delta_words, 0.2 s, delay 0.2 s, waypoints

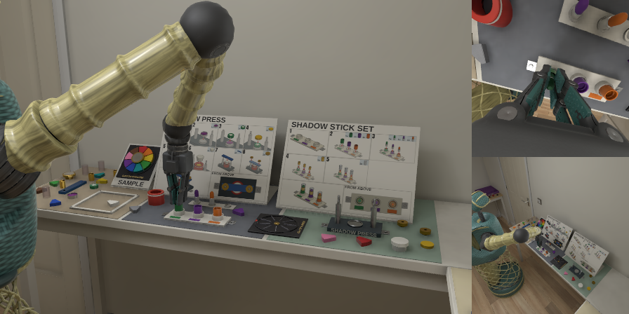R -185 521 1416, -3 100 0, 94 3 -33, 11. Base. Camera 584, 0 27 96, 100 1 0

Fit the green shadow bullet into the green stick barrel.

R away 1 tipaway 0 open 35 B500500500
